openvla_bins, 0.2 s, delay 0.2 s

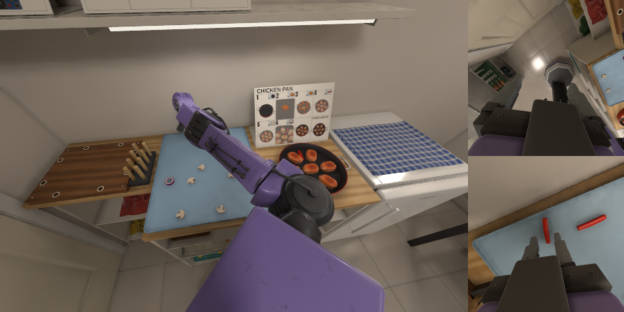R -223 -127 862, 1 52 85, 100 3 -3, 34. L -546 197 103, 0 66 75, 58 -61 54, 94. Base. Head -54 49. Camera 612, 0 -66 -75

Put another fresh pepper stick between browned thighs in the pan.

129 135 135 128 129 129 91 128 128 128 128 128 128 255 128 128 128 128 128
